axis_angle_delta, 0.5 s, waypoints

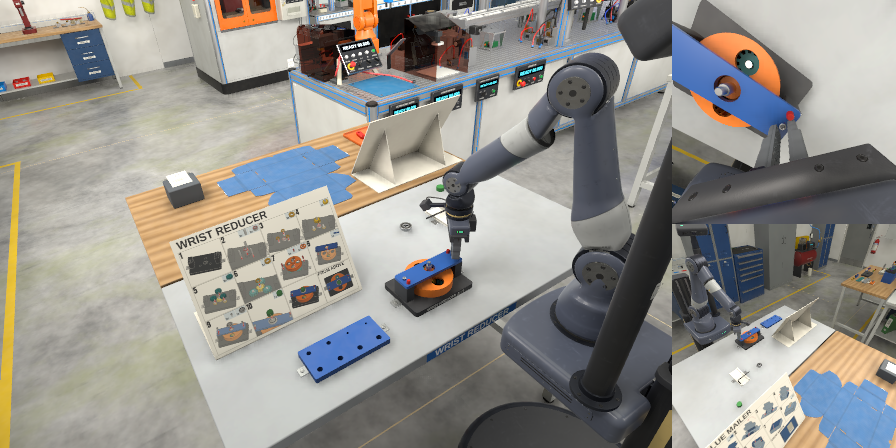R 388 104 84, 0 -1 -100, 80 -60 0, 14. Base. Camera -298 797 834, 74 -37 -56, -49 -87 -8

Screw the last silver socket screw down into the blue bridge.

position: -0.2 0.3 0.0; rotation: -0.01 -0.02 -1.00 28.2; gripper: 0.0
